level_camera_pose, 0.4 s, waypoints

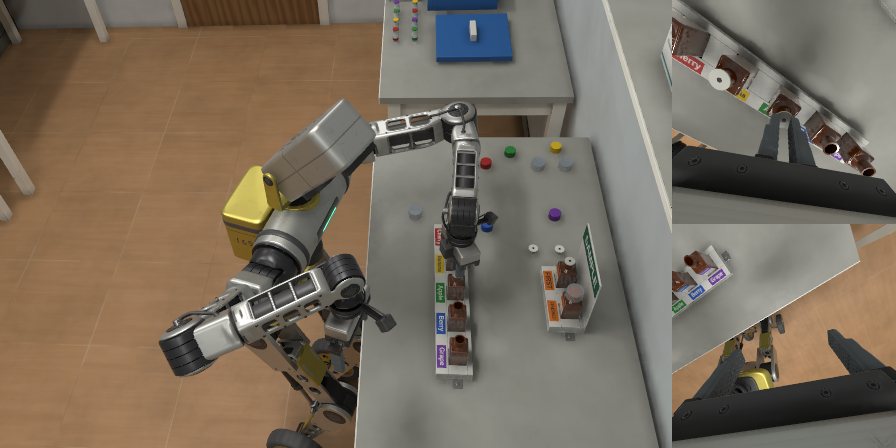R -58 1144 674, 0 100 0, -38 0 -93, 110. L 190 1340 972, 0 100 0, 31 0 -95, 13. Base. Camera 1469, -6 76 64, 100 8 0
R485786419500600500462500407110 L548835493500600500531500405013 B500500500

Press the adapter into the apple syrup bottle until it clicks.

L548838493500600500531500405013
